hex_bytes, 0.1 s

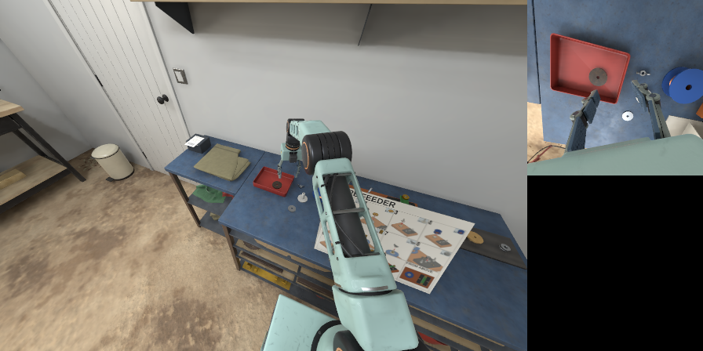R 128 649 650, -1 100 3, 100 0 7, 72. Base. Camera 1543, 0 71 70, 100 0 0

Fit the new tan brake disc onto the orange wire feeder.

79A90B7C77FE7FD8717B0800800800
